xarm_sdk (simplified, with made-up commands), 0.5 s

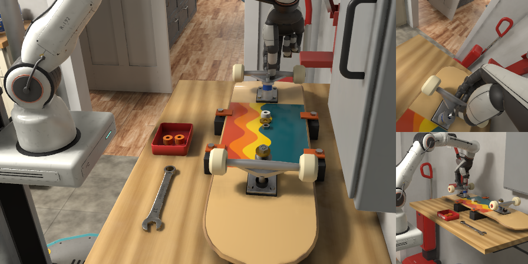R 654 227 123, -3 -24 -97, 0 97 -24, 13, tips 22 50 176, 34 85 178, 9 85 178, -14 61 80, -31 60 72. Base. Camera 647 -903 573, -16 85 -50, 99 16 -4
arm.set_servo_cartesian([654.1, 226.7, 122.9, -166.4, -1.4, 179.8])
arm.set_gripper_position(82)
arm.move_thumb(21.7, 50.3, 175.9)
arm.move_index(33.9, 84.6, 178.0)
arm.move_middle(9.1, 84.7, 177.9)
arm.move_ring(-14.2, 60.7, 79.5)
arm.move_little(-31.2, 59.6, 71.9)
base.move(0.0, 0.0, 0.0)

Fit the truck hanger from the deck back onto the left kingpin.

arm.set_servo_cartesian([654.0, 226.7, 123.0, -166.4, -1.5, 179.8])
arm.set_gripper_position(151)
arm.move_thumb(21.6, 44.3, 176.1)
arm.move_index(32.9, 90.3, 178.2)
arm.move_middle(8.9, 90.3, 177.9)
arm.move_ring(-13.9, 60.1, 80.5)
arm.move_little(-30.8, 59.1, 72.8)
